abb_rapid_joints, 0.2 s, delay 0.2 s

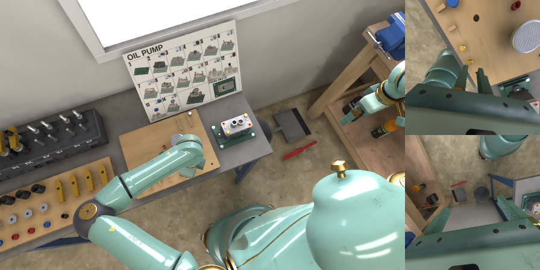R joints 59 93 -39 135 141 -120 84, 310 -381 236, 0 0 -100, 0 100 0, 110. L joints 87 45 -99 120 104 -95 -24, 393 170 75, 0 0 -100, 77 -64 0, 22. Torso joints 328. Base. Camera 189 211 953, 33 -13 -94, -38 -93 0
T_ROB_R: MoveAbsJ [58.6,93.2,-39.4,134.5,140.6,-119.7,83.6], vmax, fine, tool0;
T_ROB_R: g_MoveTo 110.0;
T_ROB_L: MoveAbsJ [87.4,44.6,-99.1,120.3,104.3,-95.3,-23.5], vmax, fine, tool0;
T_ROB_L: g_MoveTo 21.9;
Set_torso [327.8];
Set_base [0.0,0.0,0.0];

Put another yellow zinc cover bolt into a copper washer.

T_ROB_R: MoveAbsJ [58.6,93.1,-39.4,134.6,140.6,-119.8,83.8], vmax, fine, tool0;
T_ROB_L: MoveAbsJ [85.0,45.2,-100.2,119.4,101.1,-93.8,-21.5], vmax, fine, tool0;
Set_base [0.1,0.1,0.0];
